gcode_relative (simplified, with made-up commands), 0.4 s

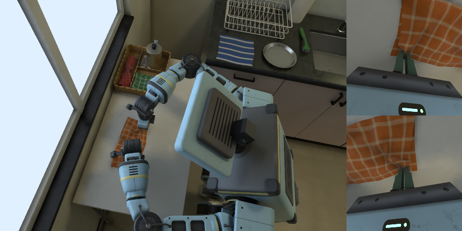R 535 -151 25, 0 0 -100, -1 -100 0, 4. L 534 55 25, 0 -1 -100, -1 -100 1, 7. Base. Camera 368 420 1183, 3 -50 -87, -98 -19 7

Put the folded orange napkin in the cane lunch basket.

T1 G91 G1 X0.4 Y-8.3 Z0.1 A0.0 B0.0 C0.0 S31.6
T2 G91 G1 X0.0 Y8.4 Z0.0 A0.0 B0.0 C0.0 S32.0
